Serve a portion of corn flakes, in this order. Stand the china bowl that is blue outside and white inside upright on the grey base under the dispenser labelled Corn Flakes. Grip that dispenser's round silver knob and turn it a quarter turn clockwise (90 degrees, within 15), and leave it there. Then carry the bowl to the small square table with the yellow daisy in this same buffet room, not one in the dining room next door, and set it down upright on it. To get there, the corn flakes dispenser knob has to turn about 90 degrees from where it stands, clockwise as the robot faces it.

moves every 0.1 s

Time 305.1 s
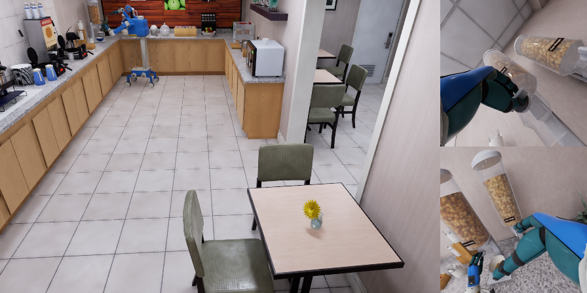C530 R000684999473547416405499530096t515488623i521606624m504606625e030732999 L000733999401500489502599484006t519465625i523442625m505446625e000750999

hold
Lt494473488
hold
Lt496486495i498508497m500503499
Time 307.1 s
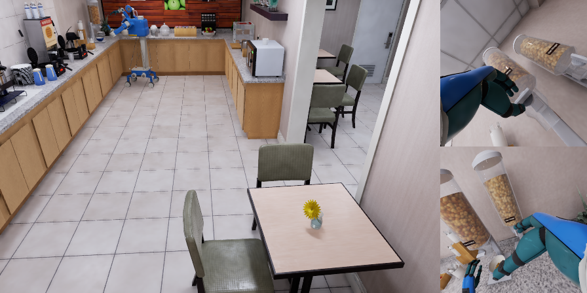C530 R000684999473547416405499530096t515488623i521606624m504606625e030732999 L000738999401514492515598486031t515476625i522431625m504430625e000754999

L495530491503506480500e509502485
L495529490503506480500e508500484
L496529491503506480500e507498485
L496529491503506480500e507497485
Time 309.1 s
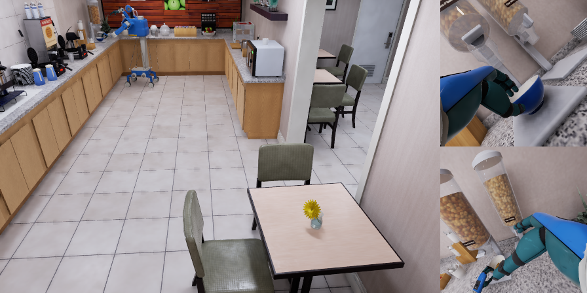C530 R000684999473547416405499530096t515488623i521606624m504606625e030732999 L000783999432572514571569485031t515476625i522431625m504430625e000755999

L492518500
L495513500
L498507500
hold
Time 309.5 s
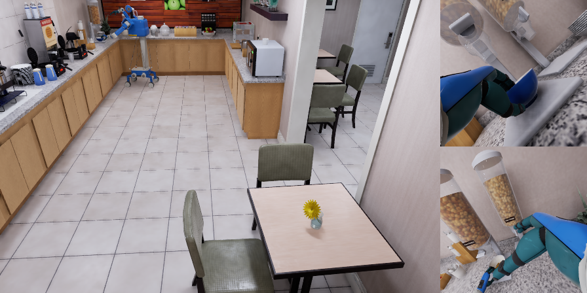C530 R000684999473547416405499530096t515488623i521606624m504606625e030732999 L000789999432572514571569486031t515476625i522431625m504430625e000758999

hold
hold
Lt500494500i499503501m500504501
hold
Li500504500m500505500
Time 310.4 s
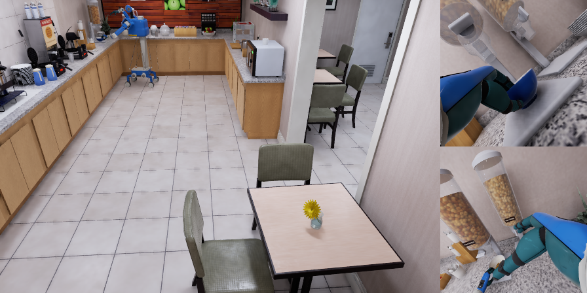C530 R000684999473547416405499530096t515488623i521606624m504606625e030732999 L000789999432572514570569486012t515467625i521439626m504441626e000758999

Lt500495500i500506500m500506500
Lt500495500i500506500m500506500
Lt500500499i500507500m500506500
Lt500497499i500502499m500501499
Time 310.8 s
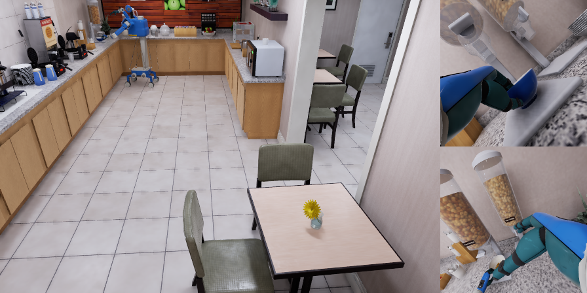C530 R000684999473547416405499530096t515488623i521606624m504606625e030732999 L000789999432572514571569486004t515465625i521445627m504447626e000758999

Lt500490497i499506497m501502498
Lt502482494i499509495m501503497
Lt502480493i499510496m501506497
Lm500506497
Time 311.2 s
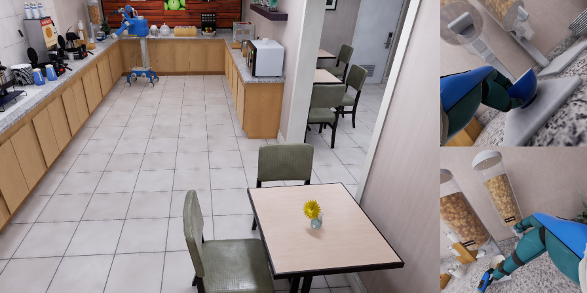C530 R000684999473547416405499530096t515488623i521606624m504606625e030732999 L000789999432572514571569485000t515462624i521447625m505446625e000758999

hold
L501493499
L501486499
L507478498
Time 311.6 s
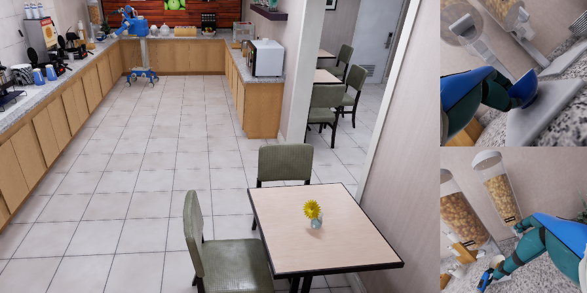C530 R000684999473547416405499530096t515488623i521606624m504606625e030732999 L000788999432572514571569485000t515462624i520448625m504447625e000757999

L517475496
L530477493e507493483
L539482491e511495481
L543484490e513497481
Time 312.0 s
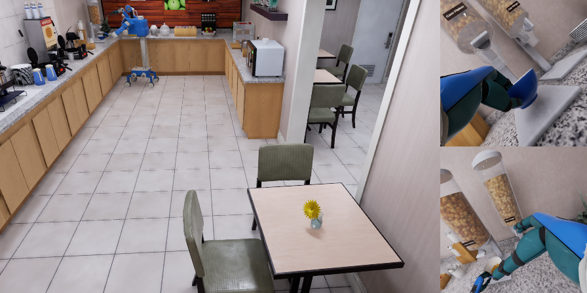C530 R000684999473547416405499530096t515488623i521606624m504606625e030732999 L000780999432572514571569485000t515462624i520448625m504446625e001755999

L543482490e513497482
L540477491e511496484
L536474492e508493486
L530474494
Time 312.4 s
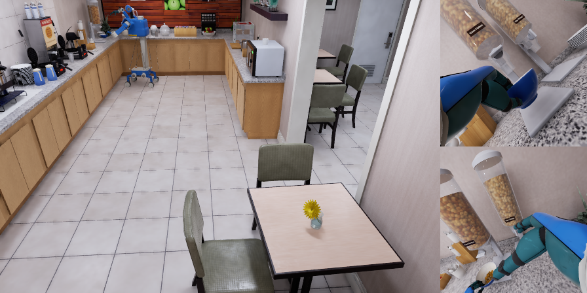C530 R000684999473547416405499530096t515488623i521606624m504606625e030732999 L000771999432572514571569485000t515462624i520448625m504446625e006753999

L525478495
L516485496
L509492498
hold
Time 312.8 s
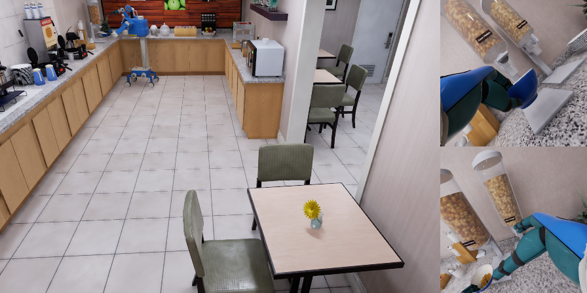C530 R000684999473547416405499530096t515488623i521606624m504606625e030732999 L000767999432572514571569485000t515462624i520448625m504446625e007751999

hold
hold
hold
B497504505
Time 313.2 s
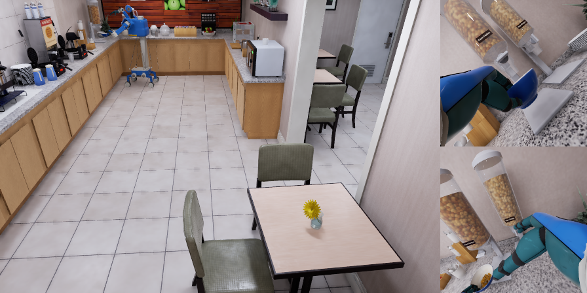C530 R000684999473547416405499530096t515488623i521606624m504606625e030732999 L000767999432572514571569485000t515462624i520448625m504446625e007751999

B491511514
B484521525
L504496493501500502500 B478529535
L504496491 B473536544
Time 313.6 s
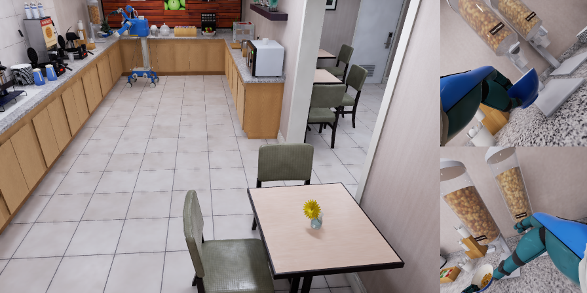C530 R000685999478546414403499524096t515488623i521606624m504606625e027732999 L000767999432572509572569490000t515462624i520448625m504446625e020751999

B467541552
B462547560
B458550566
B456553569
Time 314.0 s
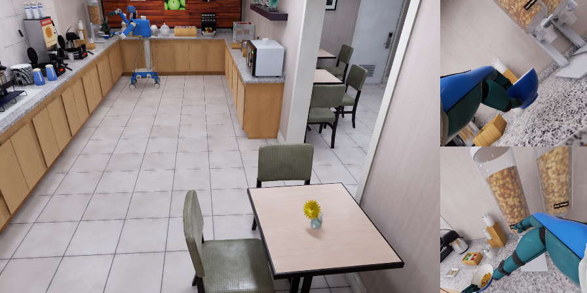C530 R000684999495547412400499505096t515488623i521606624m504606625e023731999 L000767999431572496572569504000t515462624i520448625m504446625e055751999

B454554571
B453556572
B453555572
B457552567
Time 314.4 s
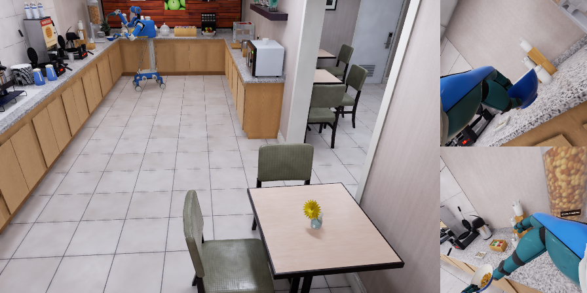C530 R000684999513547413401499485096t515488623i521606624m504606625e025732999 L010767999433572482570569518000t515462624i520448625m504446625e102751999

B459549564
Lt503481493i500507497 B464544558
B468539550
B475532540
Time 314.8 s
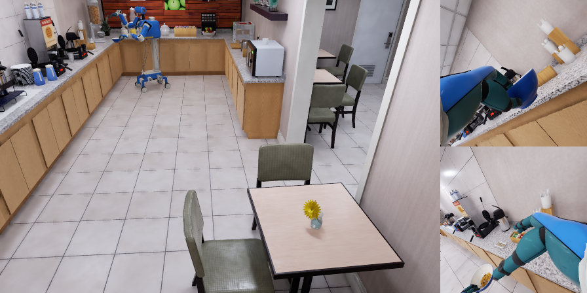C530 R001683999525547416404498471096t515488623i521606624m504606625e032732999 L041767999436572473566570528000t515462624i521447625m504446625e145752999

B481525532
L498498504 B488516521
B494508510
B500503504
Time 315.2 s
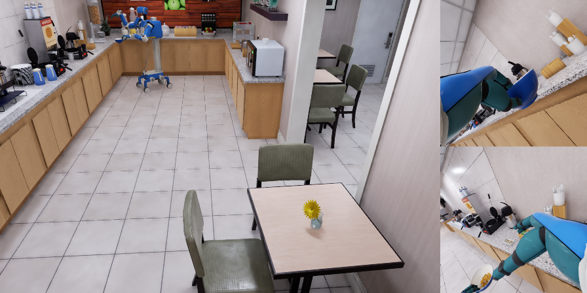C530 R011683999530547417406498465096t515488623i521606624m504606625e036732999 L056767999438572469564570532000t515462624i521447625m504446625e162752999

B505503504
B508506506
B512509510
B516513514
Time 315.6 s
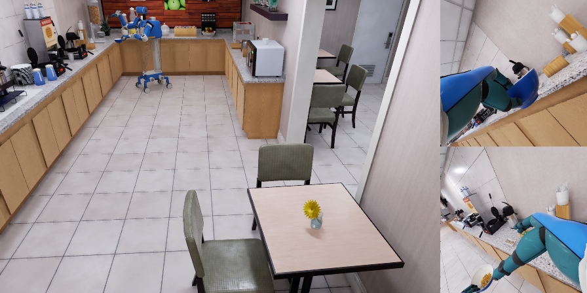C530 R008684999533546418407499463096t515488623i521606624m504606625e033732999 L055767999439572467564569533000t515462624i521447625m504446625e164752999

B520516517
B523519520
B527521523
B531524527
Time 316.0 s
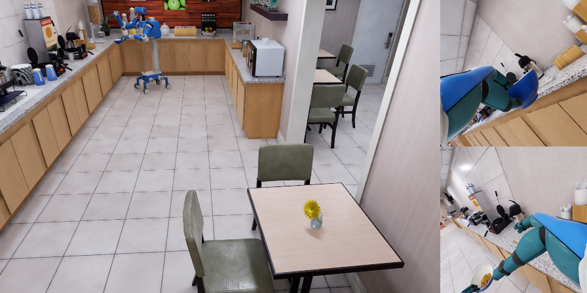C530 R007684999537547420410498457096t515488623i521606624m504606625e027732999 L059767999441572463561570537000t515462624i521447625m504446625e169751999

B534527530
B536530533
B539533536
B542534538
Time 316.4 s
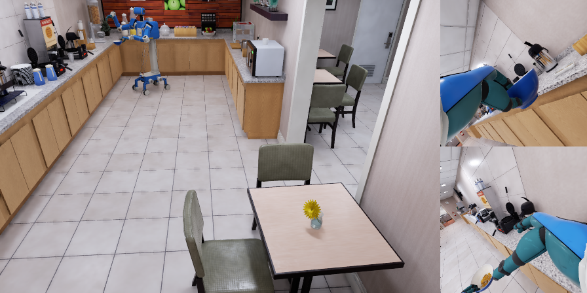C530 R007684999544547423414499450096t515488623i521606624m504606625e018732999 L064767999444572459558569542000t515462624i521447625m504446625e177751999

B545537540
B547539542
B549541545
B551543547
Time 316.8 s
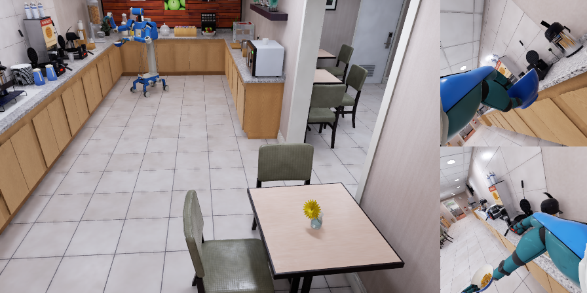C530 R013684999554547430421499438096t515488623i521606624m504606625e011732999 L078767999450572451552569550000t515462624i521447625m504446625e190751999

B553545548
B555547550
B557548552
B557549553
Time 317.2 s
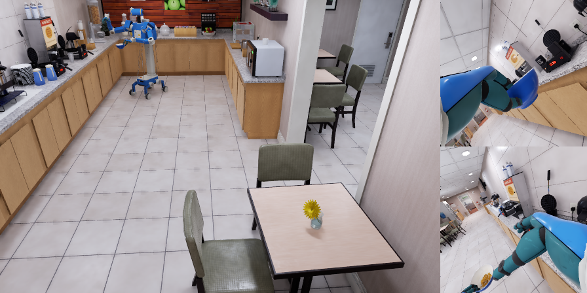C530 R026684999564547439431499427096t515488623i521606624m504606625e009732999 L098767999458572445544569557000t515462624i521447625m504446625e209751999

B558550554
B560552555
B561552555
B562552556
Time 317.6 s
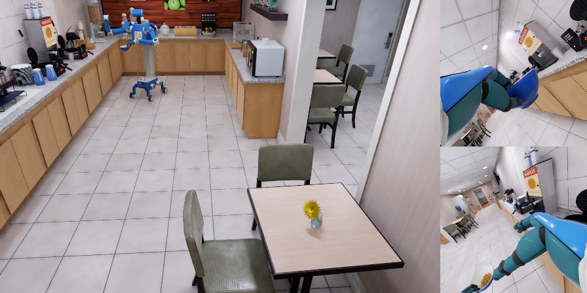C530 R047684999572547449443499418096t515488623i521606624m504606625e016732999 L126767999467572439535569563000t515462624i521447625m504446625e232751999

B561552556
B561553556
B560552556
B559551555
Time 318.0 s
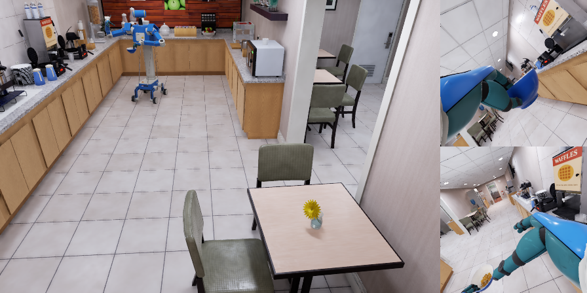C530 R078684999580547462457499410096t515488623i521606624m504606625e031732999 L161767999477572435524569568000t515462624i521447625m504446625e259751999

B558549553
B559550553
Lt504481492i499507497m500507496 B558549553
B556547551
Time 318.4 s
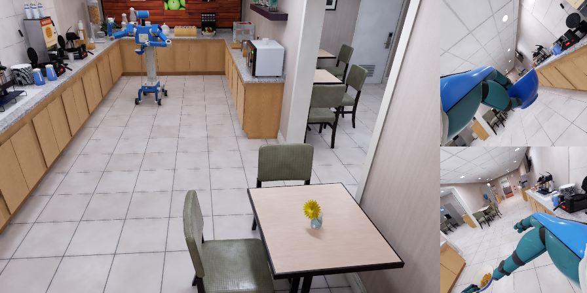C530 R107684999584547473470499405096t515488623i521606624m504606625e052732999 L193767999486572432515569570000t515462624i521447625m504446625e287752999

B554545549
B551543547
B550543546
B547540543
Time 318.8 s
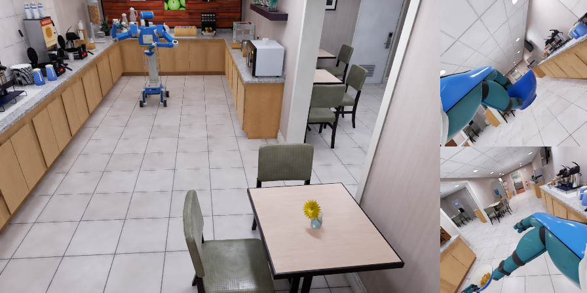C530 R143684999587547484483499401096t515488623i521606624m504606625e078732999 L229767999496572431505569572000t516462624i521447625m503447625e313752999

B545538541
B542535538
B541533536
B537530533
